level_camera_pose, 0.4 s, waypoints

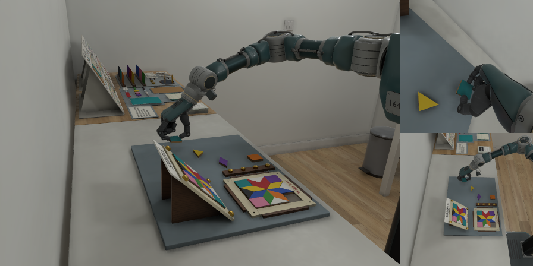R -75 421 1002, -1 100 0, -91 -1 -42, 20, tips 17 22 107, 17 70 108, 7 44 68, -9 40 61, -21 39 55. Base. Camera 1287, 1 37 93, 100 -2 0
R481605500499600500409499458020t500500500i500500500m500500500r500500500l500500500 B500500500

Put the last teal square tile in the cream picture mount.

R498605485499600500426499432005t500503499i501496499m500500496r500501497l500501497
